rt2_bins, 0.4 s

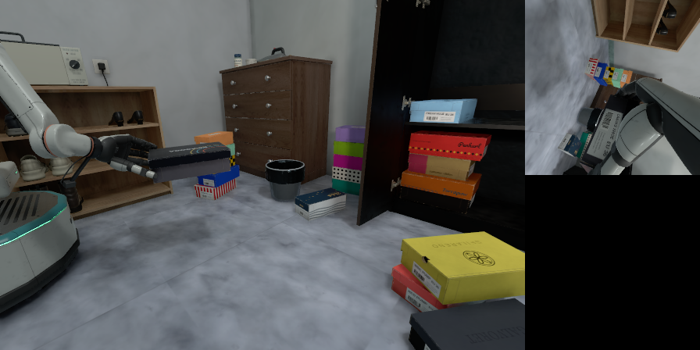R 598 -337 391, 84 -27 -47, 31 95 0, 136, tips 22 -28 168, 30 158 172, 6 157 174, -18 162 164, -39 150 144. Base. Camera 378 -1224 614, 60 74 -31, 77 -64 -4

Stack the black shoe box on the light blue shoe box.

0 91 134 186 126 126 153 0 128 128 128 128 128 128 128 128 128 128 128 128 128 128 128 128 128 128
